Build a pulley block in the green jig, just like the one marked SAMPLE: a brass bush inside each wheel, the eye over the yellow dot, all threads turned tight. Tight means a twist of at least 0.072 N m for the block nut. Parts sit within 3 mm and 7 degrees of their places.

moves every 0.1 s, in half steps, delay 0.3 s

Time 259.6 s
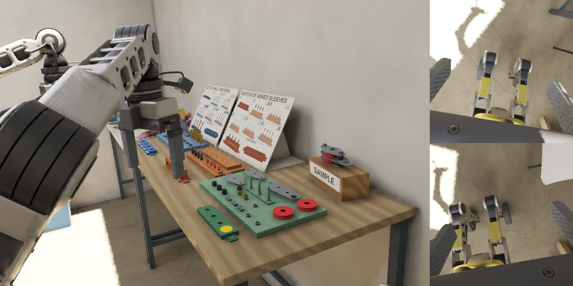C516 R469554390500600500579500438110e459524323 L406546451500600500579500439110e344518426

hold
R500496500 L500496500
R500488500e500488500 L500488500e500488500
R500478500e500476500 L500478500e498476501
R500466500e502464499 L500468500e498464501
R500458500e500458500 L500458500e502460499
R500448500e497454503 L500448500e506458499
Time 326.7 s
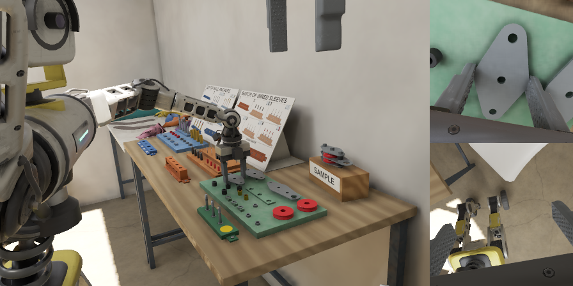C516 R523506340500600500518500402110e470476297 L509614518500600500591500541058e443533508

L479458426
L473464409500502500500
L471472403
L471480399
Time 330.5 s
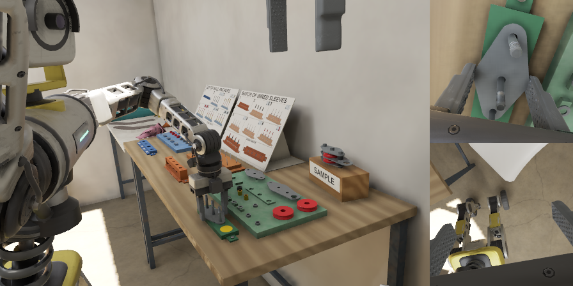C516 R523506340500600500518500402110e470476297 L490617461500600500592500540058e445531507

hold
hold
L500480500
L500458500
L500438500
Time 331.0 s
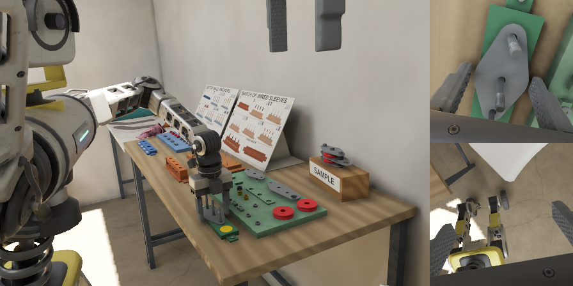C516 R523506340500600500518500402110e470476297 L491618461500600500592500540067e445531507

L500430504
L505444524e476478505
L513468551
L520488581
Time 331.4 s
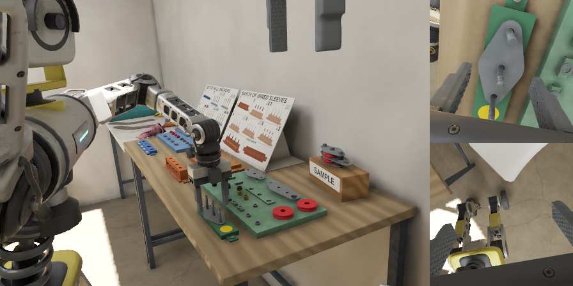C516 R523506340500600500518500402110e470476297 L490608461500600500592500540067e442529508

L525498601500502500460
L525508607500502500460
L525514601500500500460
L517520576500500500489
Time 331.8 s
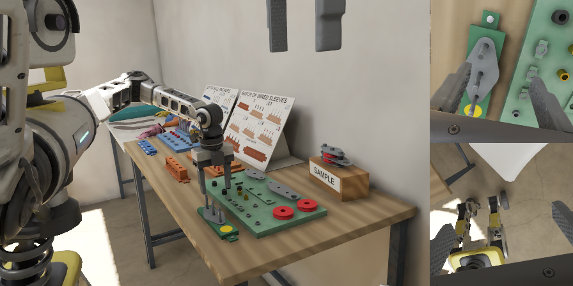C516 R523506340500600500518500402110e471476297 L494602474500600500592500540067e436527510

L511524548
L506522522
L503516505
hold
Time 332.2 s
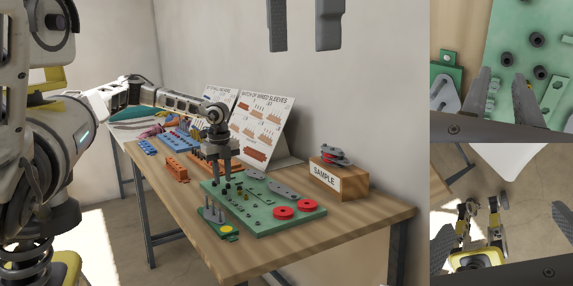C516 R523506340500600500518500402110e470476297 L499605492500600499592500539026e432529511

hold
hold
L499514498
L499526498e510496498
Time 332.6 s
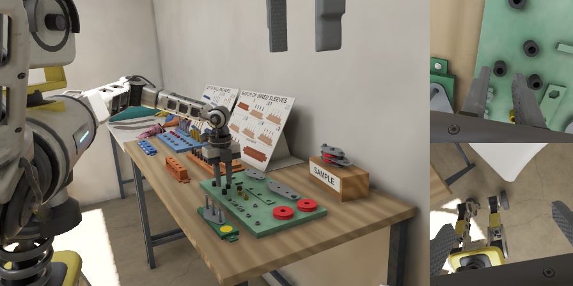C516 R523506340500600500518500402110e470476297 L500608494500600500592500539026e433530511

L499532498e510498498
L500528500
L500522500
L500512500
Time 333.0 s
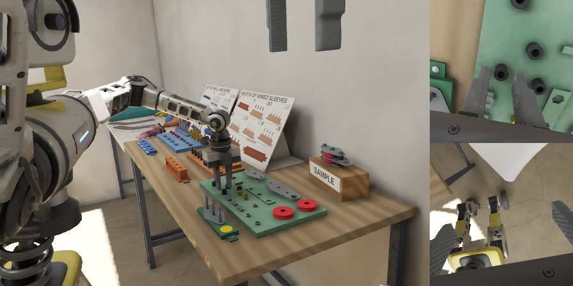C516 R523506340500600500518500402110e470476297 L499611494500600500592500539026e434530511

hold
hold
L500500500500500500474
hold
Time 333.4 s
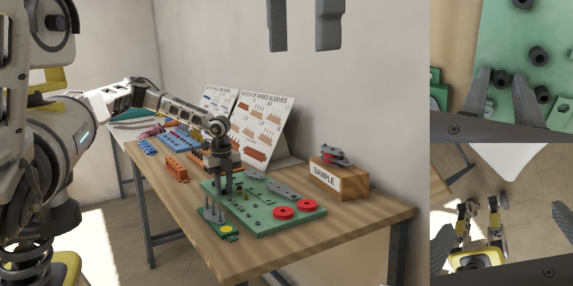C516 R523506340500600500518500402110e470476297 L499615494500600500592500539026e435531510

hold
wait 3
L495486489
L487470477
L475454454
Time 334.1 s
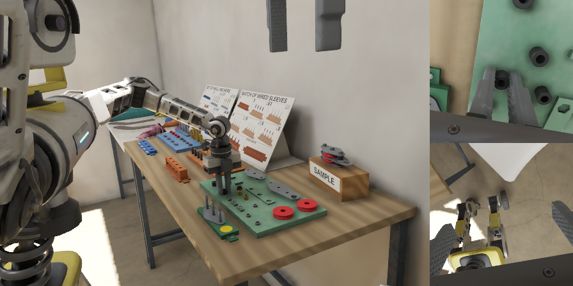C516 R523506340500600500518500402110e470476297 L499615494500600500592500539016e435531510

L463448433
L457450421
L457458421
L465478439
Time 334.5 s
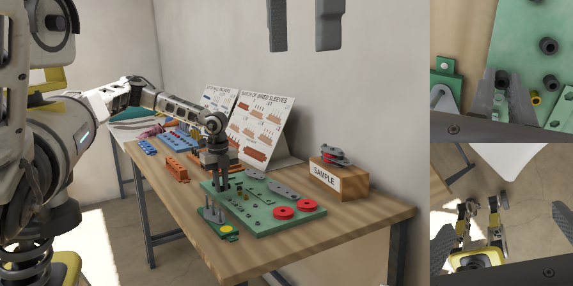C516 R523506340500600500518500402110e471476297 L497611490501600500592500539016e432530511

L478500462
L490512483
L497514495
hold
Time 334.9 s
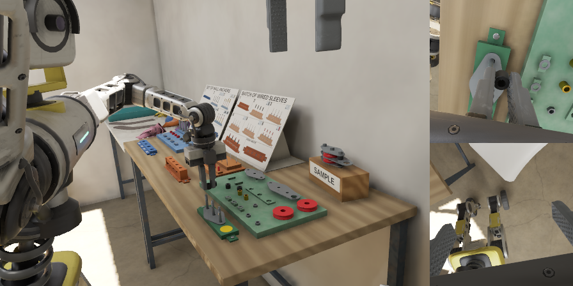C516 R523506340500600500518500402110e471476297 L487601473501600500592499539016e428528512

hold
hold
L499502498
L499506498
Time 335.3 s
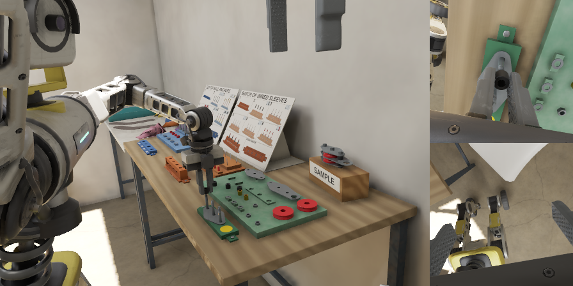C516 R523506340500600500518500402110e470476297 L486603471500600500592500539016e429529511

L500508500
L501510502
L500510500
L500510500502500499500
hold
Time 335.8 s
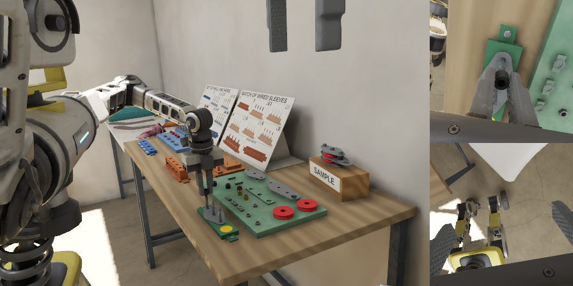C516 R523506340500600500518500402110e470476297 L486604471500600500592500539016e429529511

hold
hold
L500508500
L500520500
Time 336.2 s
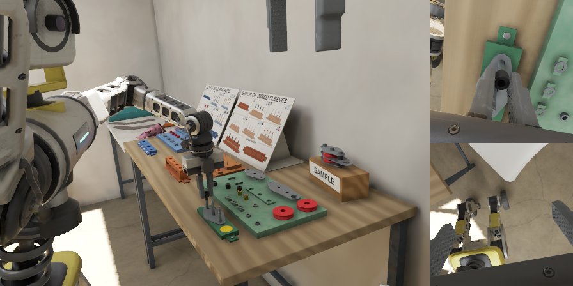C516 R523506340500600500518500402110e470476297 L486606471500600500592499539016e430530511

L500532500
L500536500
L498532501
L498524501
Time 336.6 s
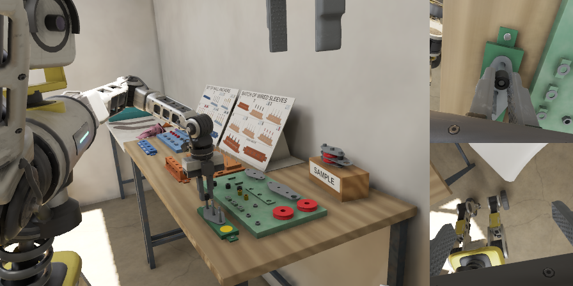C516 R523506340500600500518500402110e470476297 L486609471500600500592500539016e430530511

L500516500
L500508500500500500510
L500502500500500500508
hold
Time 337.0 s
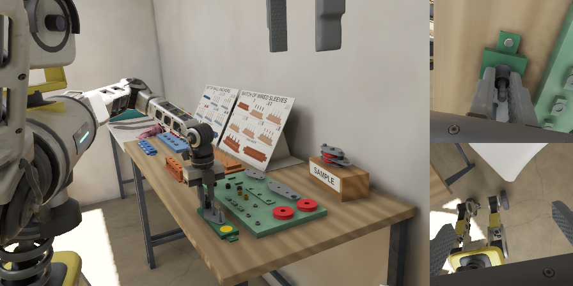C516 R523506340500600500518500402110e470476297 L486615471500600500592500539016e432532511

hold
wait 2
L500484500
L500468500
L500450500
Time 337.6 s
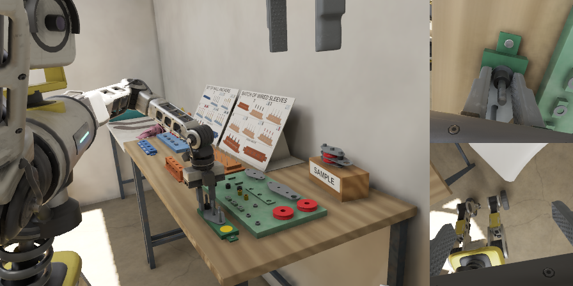C516 R523506340500600500518500402110e470476297 L486616471500600500592500539024e433532511

L504440500
L526452508
L547474516
L573492524
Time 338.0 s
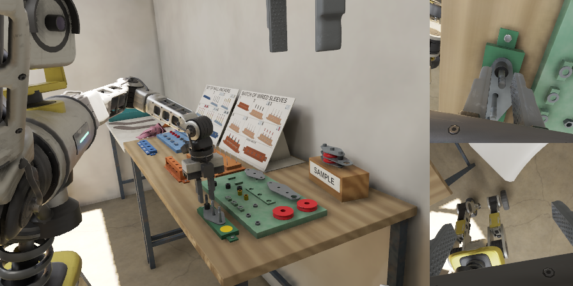C516 R523506340500600500518500402110e470476297 L486608471501600500592499540024e430531511

L588502528
L593508530
L586514529
L565516523
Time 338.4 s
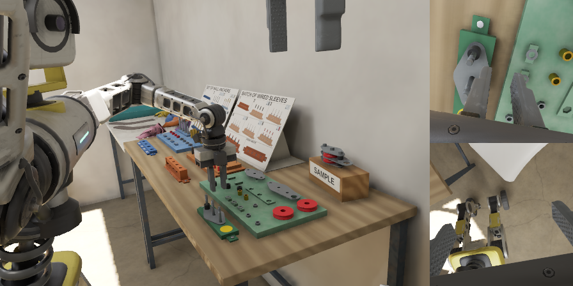C516 R523506340500600500518500402110e470476297 L498603475500600500592500539024e436528510

L542516514
L519516507
L505514502
L501508502
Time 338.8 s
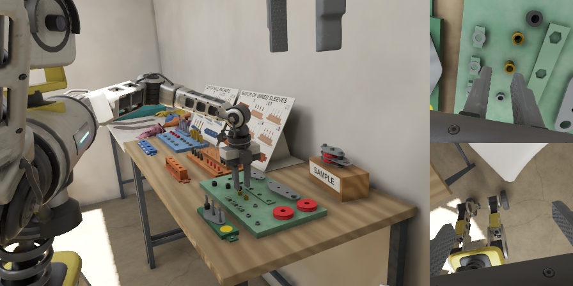C516 R523506340500600500518500402110e470476297 L513605479500600500592500539024e449529505

hold
hold
hold
L498512501
